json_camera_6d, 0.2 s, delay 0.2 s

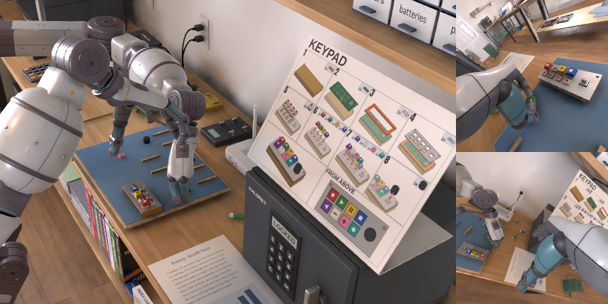R -172 -23 1214, -1 82 57, 92 -22 34, 119, tips 21 -14 152, 30 130 154, 6 130 155. L -131 124 1547, -1 82 57, -5 -57 82, 3, tips 24 -40 133, 27 -73 135, 9 -54 84. Camera 1018, 1 -82 -57
{"right": {"position": [-0.172, -0.023, 1.214], "rotation": [-0.401, -0.529, 0.748, 0.916, -0.219, 0.336], "gripper": 0.119, "thumb": [0.021, -0.014, 0.152], "index": [0.030, 0.130, 0.154], "middle": [0.006, 0.130, 0.155]}, "left": {"position": [-0.131, 0.124, 1.547], "rotation": [-0.999, 0.014, -0.045, -0.045, -0.567, 0.823], "gripper": 0.003, "thumb": [0.024, -0.040, 0.133], "index": [0.027, -0.073, 0.135], "middle": [0.009, -0.054, 0.084]}}

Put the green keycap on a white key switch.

{"right": {"position": [-0.172, -0.023, 1.214], "rotation": [-0.401, -0.528, 0.748, 0.916, -0.219, 0.336], "gripper": 0.119, "thumb": [0.021, -0.014, 0.152], "index": [0.030, 0.130, 0.154], "middle": [0.006, 0.130, 0.155]}, "left": {"position": [-0.143, 0.107, 1.531], "rotation": [-0.955, 0.154, -0.253, -0.296, -0.534, 0.792], "gripper": 0.000, "thumb": [0.024, -0.044, 0.132], "index": [0.028, -0.069, 0.134], "middle": [0.009, -0.055, 0.081]}}
